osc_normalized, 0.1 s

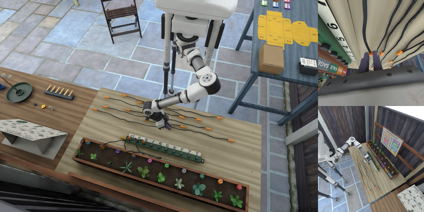R 676 17 63, 1 58 -82, -94 -27 -20, 12. Base. Camera 1146 114 1151, -48 -16 -86, -29 96 -2

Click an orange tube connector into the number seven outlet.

[0.003, -0.010, 0.036, -0.058, -0.057, 0.047, 1.00, 0.000, 0.000, 0.000]
